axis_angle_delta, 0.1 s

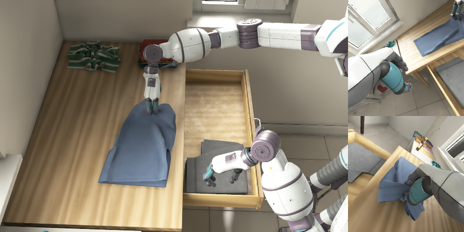R 808 -303 207, 1 5 -100, 13 99 6, 5, tips 23 49 151, 30 74 154, 6 73 153. L 551 165 330, 0 0 -100, -100 0 0, 45, tips 22 -25 153, 30 -91 154, 6 -91 155. Base. Camera 749 1031 1618, -2 -67 -74, -100 1 1

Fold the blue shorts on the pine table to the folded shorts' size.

right position: 0.3 1.4 1.9; gripper: 0.0; thumb: 0.2 2.6 -1.1; index: -0.1 -2.0 -0.8; middle: 0.0 -0.9 -0.4
left position: 0.0 0.0 0.0; gripper: 4.5; thumb: 0.0 0.0 0.0; middle: 0.0 0.0 0.0
base: 0.0 0.0 0.0
